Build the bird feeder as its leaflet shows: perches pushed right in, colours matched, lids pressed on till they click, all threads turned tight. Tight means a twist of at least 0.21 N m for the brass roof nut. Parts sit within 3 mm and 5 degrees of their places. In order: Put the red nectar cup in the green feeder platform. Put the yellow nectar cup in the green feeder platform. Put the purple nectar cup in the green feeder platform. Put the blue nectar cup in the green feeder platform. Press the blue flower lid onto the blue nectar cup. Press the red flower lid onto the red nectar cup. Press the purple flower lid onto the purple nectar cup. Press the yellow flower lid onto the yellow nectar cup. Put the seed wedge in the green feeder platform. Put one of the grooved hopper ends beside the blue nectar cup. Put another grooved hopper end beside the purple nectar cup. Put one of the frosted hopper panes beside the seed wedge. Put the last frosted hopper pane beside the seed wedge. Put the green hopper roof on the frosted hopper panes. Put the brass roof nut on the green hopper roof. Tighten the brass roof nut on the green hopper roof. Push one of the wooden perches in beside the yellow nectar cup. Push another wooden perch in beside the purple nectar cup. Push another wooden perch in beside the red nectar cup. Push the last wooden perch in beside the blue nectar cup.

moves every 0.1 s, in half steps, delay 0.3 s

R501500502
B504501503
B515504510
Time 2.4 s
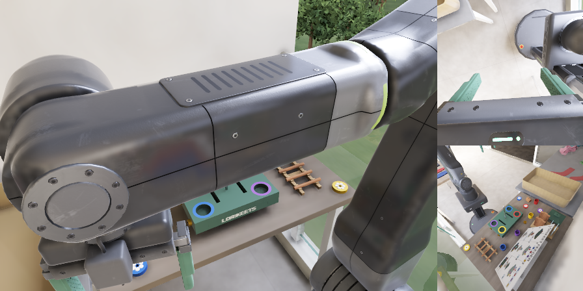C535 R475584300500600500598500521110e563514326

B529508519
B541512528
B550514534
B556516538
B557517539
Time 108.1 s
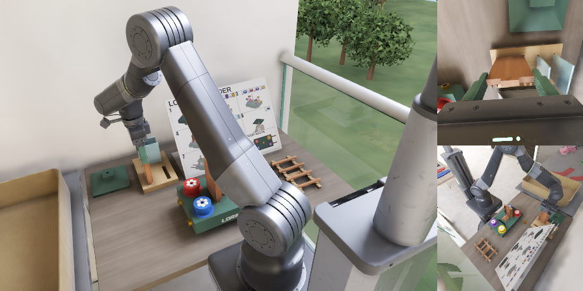C535 R427654463500600500458500591079e472539404

hold
hold
R502472499
R504444500500504500500
R515418504500522500500
R525404513500542500500
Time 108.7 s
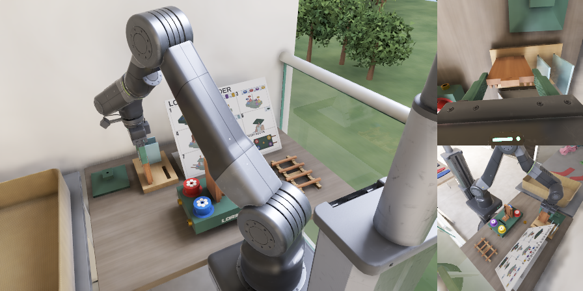C535 R427653463500600500458500591079e472539404

R534396518500560500500
R539398520500572500500
R548408516500578500500
R557420510500578500500
R567436499500576500500
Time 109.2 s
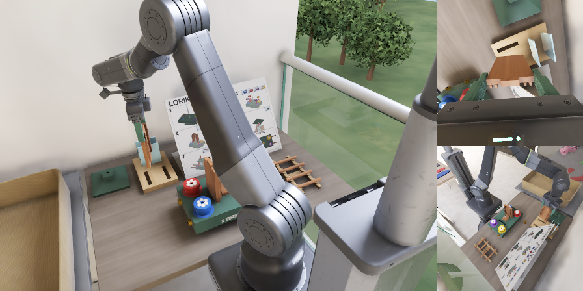C535 R432630466500600500492500600079e481531400

R576452489500576500500
R588472477500578500500
R597486468500578500500
R604494463498578501500
R606496462498578501500
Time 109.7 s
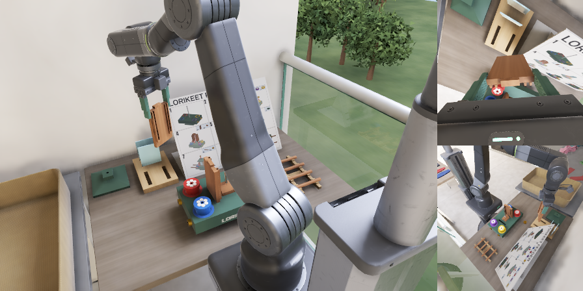C535 R449612466499600501560500580079e494524393

R606498462499578498500
R607498460499576498500
R607498460499576498500
R605500461500578500500
R598508459500578500500
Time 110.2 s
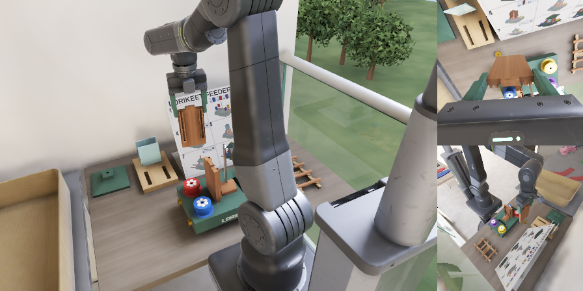C535 R474611458499600500597501526079e511517381

R587518455499578498500
R568536451499576498500
R551554447499576498500
R534566448500572500500
R522568451500564500500
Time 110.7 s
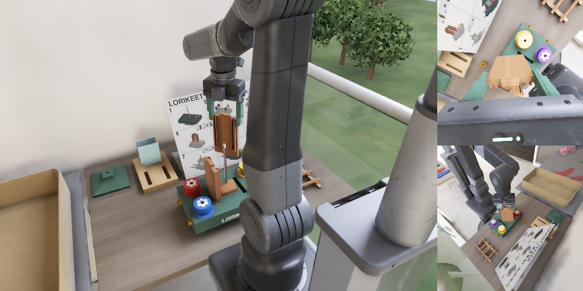C535 R503614446499600500586501449079e522514367

R512554462500548500500
R507534475500530500500
R503514488500514500500
hold
hold
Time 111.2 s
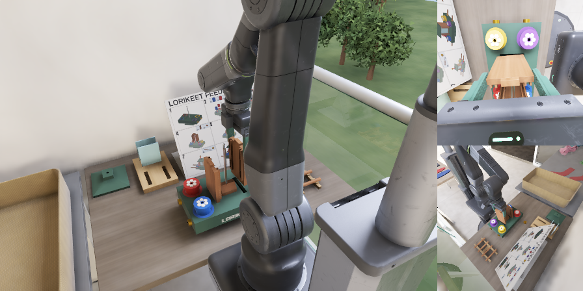C535 R510630434500600501545501411079e524514363

hold
R500500500
R500502500
R500508500
R497516499
R497524499
R500526500
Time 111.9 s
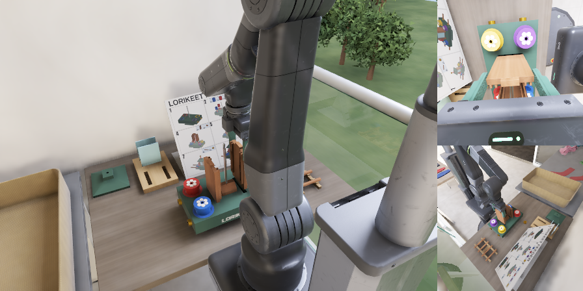C535 R510632433500600501542501409079e524514363

R500518500
hold
hold
hold
hold
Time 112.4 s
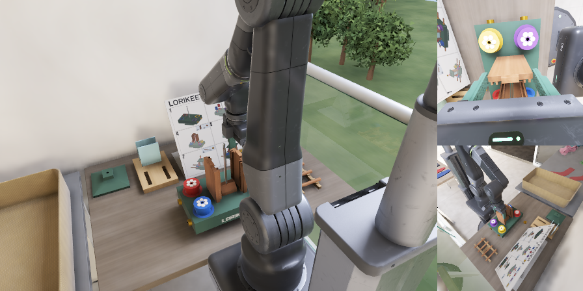C535 R510637433500600500542501409079e522514367

hold
R498500501
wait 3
R500510500
R500518500
R500514500
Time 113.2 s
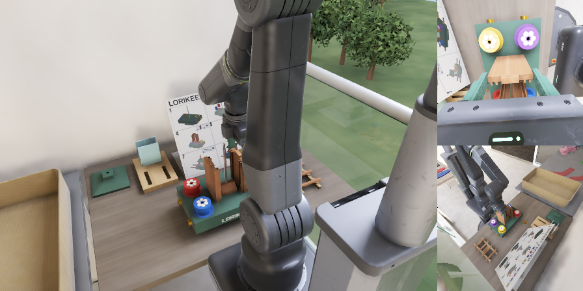C535 R510637433500600501542501409079e522514368

hold
hold
R500504500500500500515
R498502501
hold
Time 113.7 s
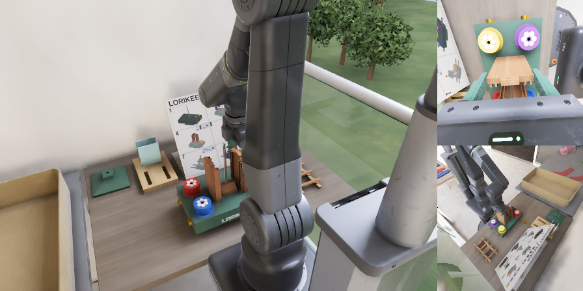C535 R510639433500600501542501409079e521514369

hold
hold
hold
R501480497
R497462497500500500460
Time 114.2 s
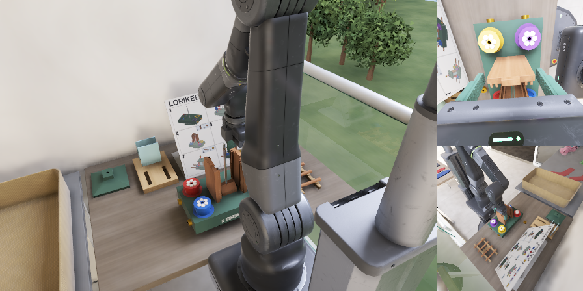C535 R509639433500600501542501409094e521514370

R473456494500500500460
R443458490500500500460
R417466484
R401476482498500501460
R398486490498500501469
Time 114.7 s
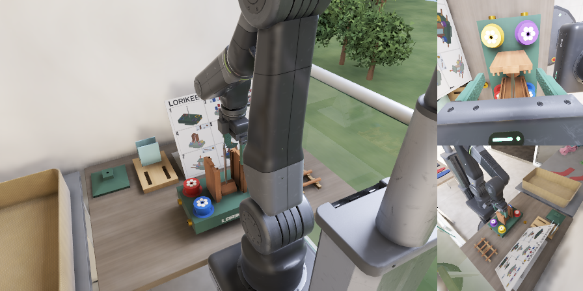C535 R506632432500600501542501409087e524514364

R402492501
R408502519
R415512535
R420522552
R426528565
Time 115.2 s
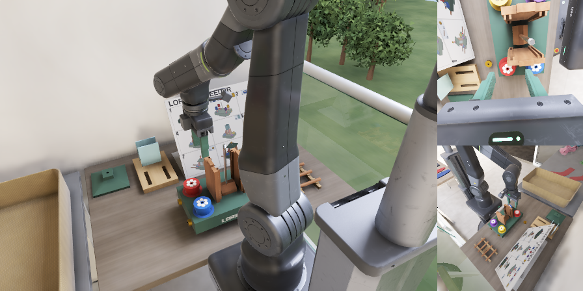C535 R480627430501600501542500409049e521514365

R430532574
R433534577
R433534577
R433534577
R433534577
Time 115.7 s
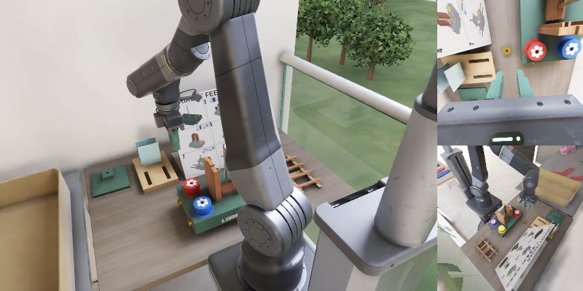C535 R459634446500600500542500409024e502519383

R434534579
R434534579
R435534576
R439532570
R447528563501498502500
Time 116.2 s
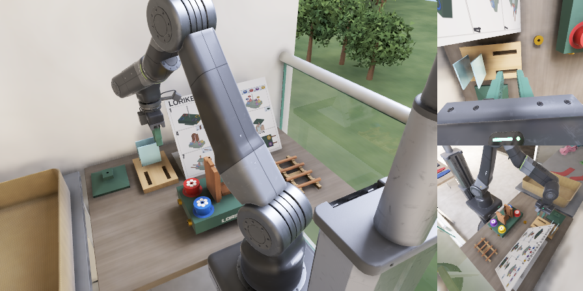C535 R441643468500600500542499409024e484531402

R463520545
R477510527
R490502513
hold
hold
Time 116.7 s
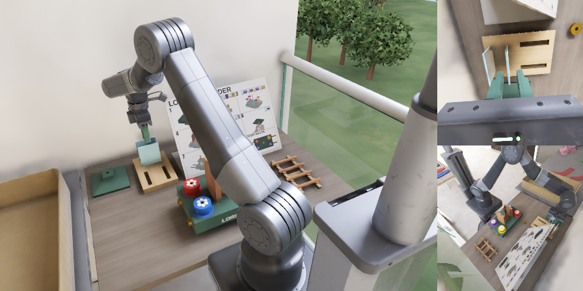C535 R427651484500600499543499410024e471546415

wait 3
R503498497
hold
hold
R504498498
hold
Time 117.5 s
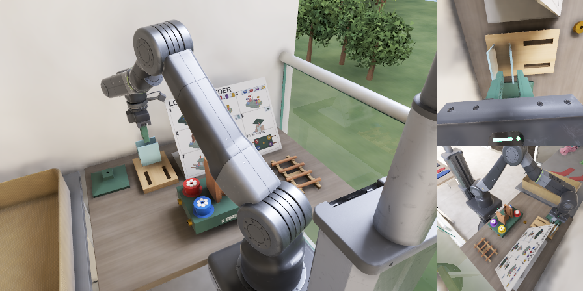C535 R426651485500600500543500409024e470548416

hold
R504504498
R504512498503500501500
R505526498
R505536496503502501500
R503540497
R502530499
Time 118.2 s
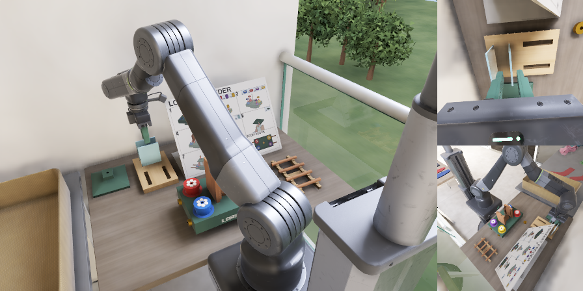C535 R426652484500600501543501409024e470548416

R502516499
hold
hold
R502498499500500500476
hold
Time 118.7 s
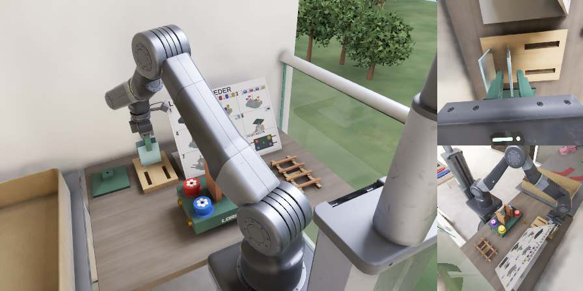C535 R427661484499600502542502409024e468550418

hold
hold
hold
hold
R504474498
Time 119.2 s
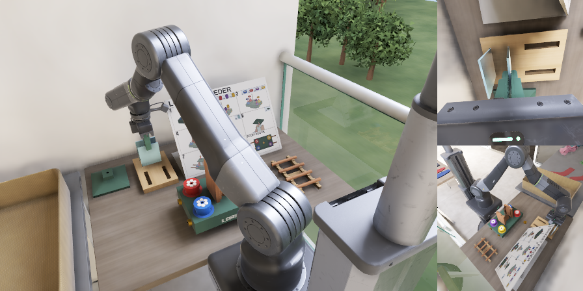C535 R427661484499600502542502409003e468550418

R505448496
R520428480
R537422464
R552422449
R560428439
R563432435
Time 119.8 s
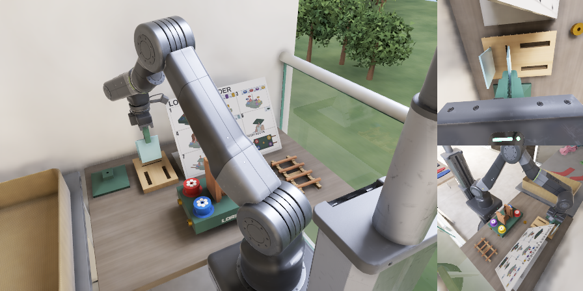C535 R428652483499600502542502409003e472545415

R565434434
R565434434497500499500
R565434434
R565434434
R565434434
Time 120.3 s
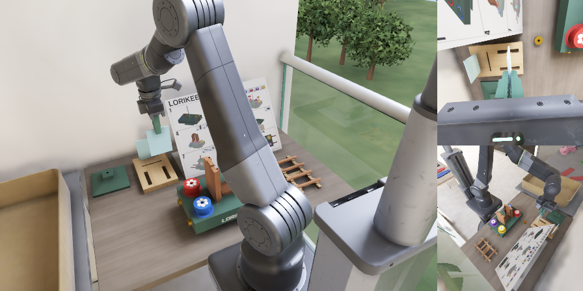C535 R445631465499600502542502409003e488528399

R565432434
R566434436497500499500
R568442440
R573454446
R582474458
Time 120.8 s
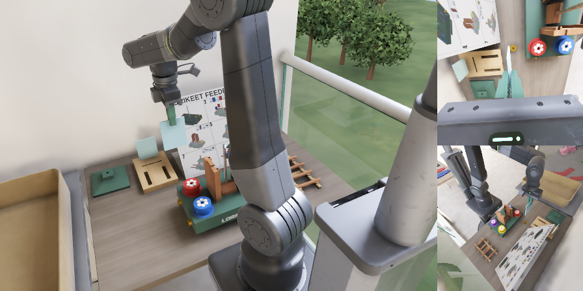C535 R462613448499600501542502409003e507517379

R590494467
R593510477499502498500
R588518486
R564516492499500498500
R540510496
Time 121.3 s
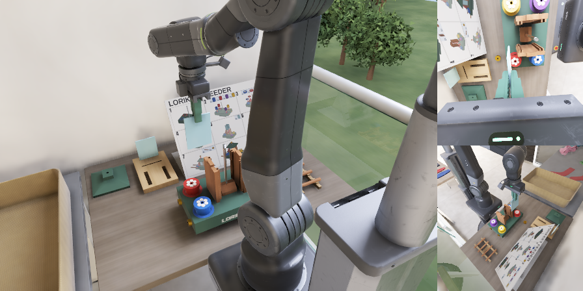C535 R484606436499600500542501409003e524514362

R519504498499500498500
hold
hold
hold
hold
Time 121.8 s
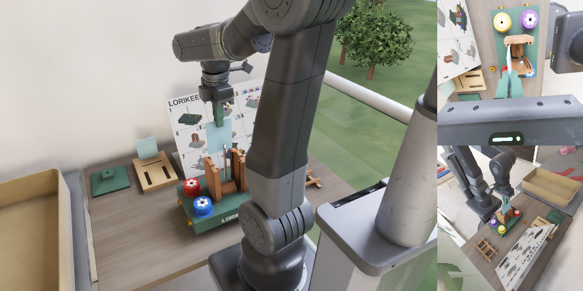C535 R497609435500600500541500409003e528514356

hold
R499502503
hold
R498500501
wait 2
R502508499
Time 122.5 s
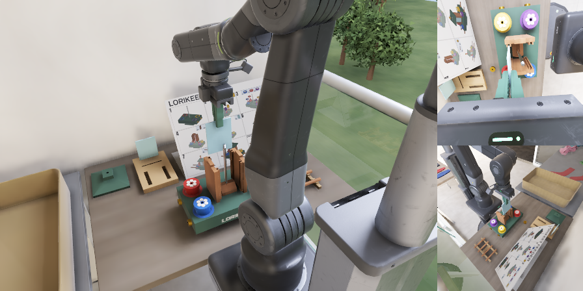C535 R496609435500600500541500409003e528514357

R502516499
R502522499
R500520500
R500512500
hold
hold
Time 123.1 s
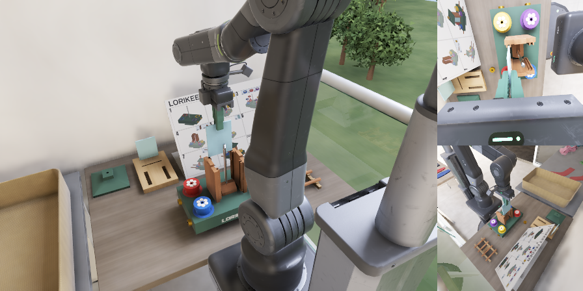C535 R496612435500600500541500409003e527514358

R500516500
R500534500
R500556500
R500570500
R500576500
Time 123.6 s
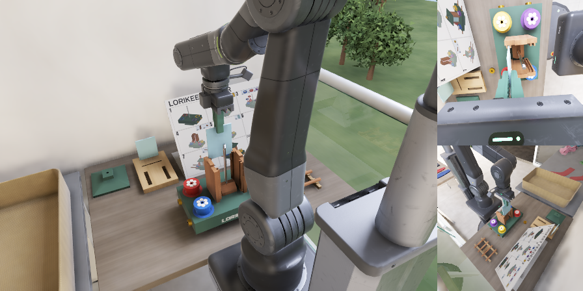C535 R496615435500600500541500409003e526514359

R500574500
R501560497
R501542497
R502522499
R500506500
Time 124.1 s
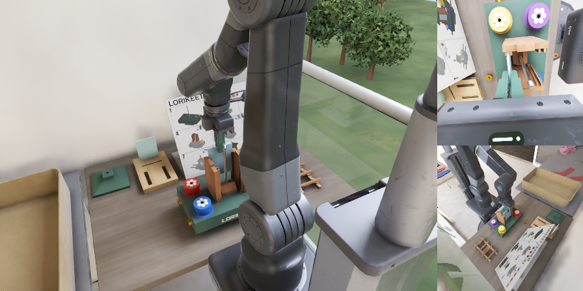C535 R496633435500600499541499409003e520514370

hold
hold
R500502500500500500513
hold
hold
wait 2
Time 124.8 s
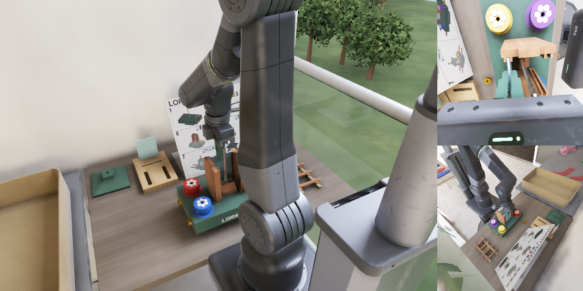C535 R496639435500600500541500409003e517515373

hold
R502482499
R496468502500500500508
R471472515499500503500
R444484531
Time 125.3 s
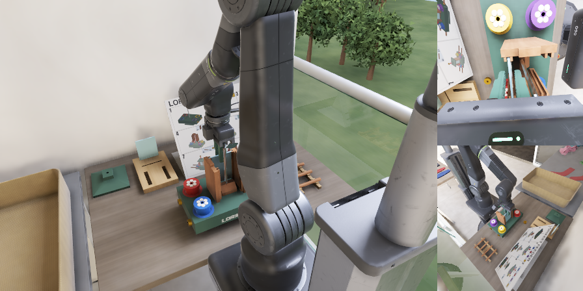C535 R496639435500600500541500409016e517515374

R422498545499500503500
R413508551500500504500
R410514553498500505500
R410512553498500505500
R409512551498500505500
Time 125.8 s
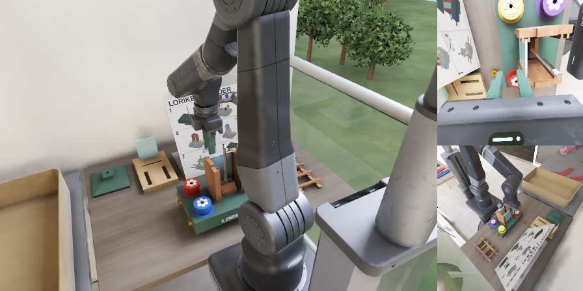C535 R486634441499600499541500409024e514516377

R409512551498498505500
R411512552498500505500
R411512552500500504500
R411512552501500506500
R414514553499500507500
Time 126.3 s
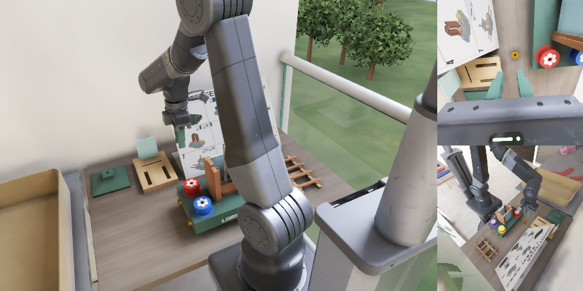C535 R461638455495600497542499409024e498522392

R421516559
R430520565500500504500
R441524574498500505500
R450526581499500507500
R458528578
